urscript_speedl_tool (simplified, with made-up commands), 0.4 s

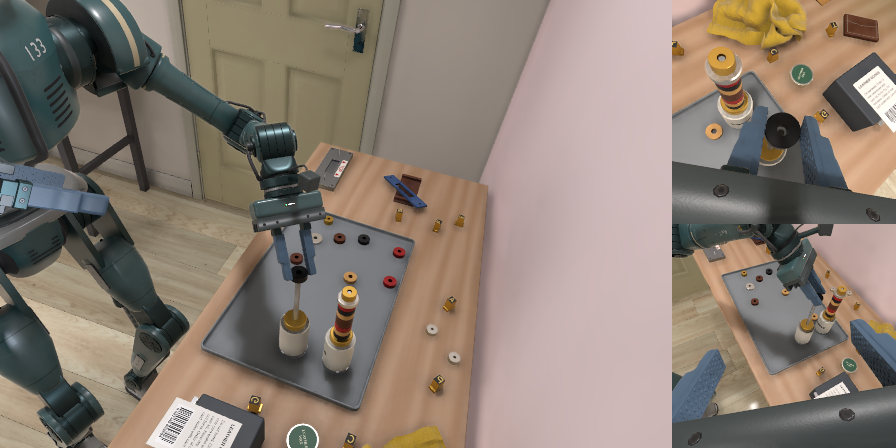R -264 329 396, 65 56 52, 73 -28 -62, 110. L -5 532 487, 27 73 -63, -92 0 -39, 29. Base. Camera 758, 7 66 75, 99 -10 0

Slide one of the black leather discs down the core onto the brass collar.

right: speedl(in_tool([0.000, 0.000, 0.000, 0.00, 0.00, 0.00]), a=5)
right: rq_move(0)
left: speedl(in_tool([-0.087, 0.000, 0.093, 0.00, 0.00, 0.00]), a=5)
left: rq_move(203)
set_base([0.000, 0.000, 0.000])
